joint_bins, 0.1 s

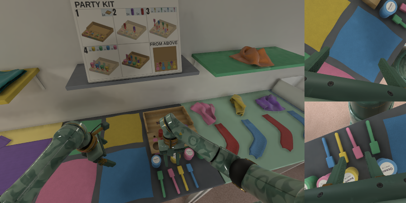R joints 28 20 -42 91 161 156 -16, 329 -159 102, -41 -1 -91, 10 99 -5, 42. L joints 26 28 -37 110 83 -112 13, 407 123 170, 11 -32 -94, -94 -35 1, 110. Torso joints 444. Base. Head -12 42. Camera 116 -17 708, 73 -16 -67, -21 -98 0

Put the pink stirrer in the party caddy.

129 130 124 129 129 129 118 98 128 128 128 128 128 128 128 255 128 128 128 128 128 128
